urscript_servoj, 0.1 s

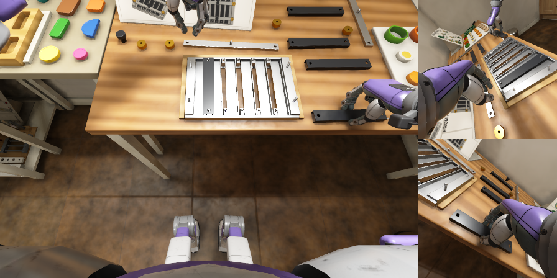R joints 119 101 -125 132 39 -42 52, 362 -356 18, 0 0 -100, 100 1 0, 26, tips 15 25 125, 24 65 126, 6 66 126, -10 40 65. L joints 100 28 -76 70 107 -71 -56, 559 47 97, 0 0 -100, 3 100 0, 12, tips 15 -34 124, 24 -60 125, 6 -60 125, -10 -40 66. Torso joints 456. Base. Head 0 69. Camera 131 0 436, 36 0 -93, 0 -100 0
servoj([2.0837, 1.7563, -2.1803, 2.2991, 0.6757, -0.7379, 0.9125]) # right
rq_move(187) # right
set_thumb([0.015, 0.025, 0.125]) # right
set_index([0.024, 0.065, 0.126]) # right
set_middle([0.006, 0.066, 0.126]) # right
set_ring([-0.010, 0.040, 0.065]) # right
servoj([1.7406, 0.4931, -1.3258, 1.2237, 1.8624, -1.2336, -0.9821]) # left
rq_move(224) # left
set_thumb([0.015, -0.034, 0.124]) # left
set_index([0.024, -0.060, 0.125]) # left
set_middle([0.006, -0.060, 0.125]) # left
set_ring([-0.010, -0.040, 0.066]) # left
set_torso([0.456])
set_base([0.000, 0.000, 0.0000])
set_head([-0.0011, 1.2003])

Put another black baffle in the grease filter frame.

servoj([2.0836, 1.7614, -2.1685, 2.3041, 0.6902, -0.7453, 0.9007]) # right
rq_move(229) # right
set_thumb([0.017, 0.051, 0.117]) # right
set_index([0.022, 0.052, 0.122]) # right
set_middle([0.005, 0.058, 0.122]) # right
set_ring([-0.010, 0.040, 0.062]) # right
rq_move(223) # left
set_middle([0.006, -0.060, 0.124]) # left
